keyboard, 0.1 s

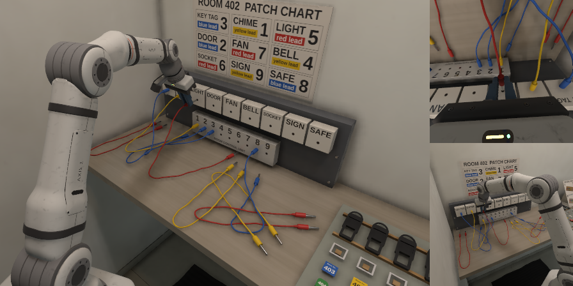R -92 433 970, 27 90 34, -79 0 62, 12. Camera 608, 1 53 85, 100 -2 0

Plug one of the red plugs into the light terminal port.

> d2 r1 w2 x12
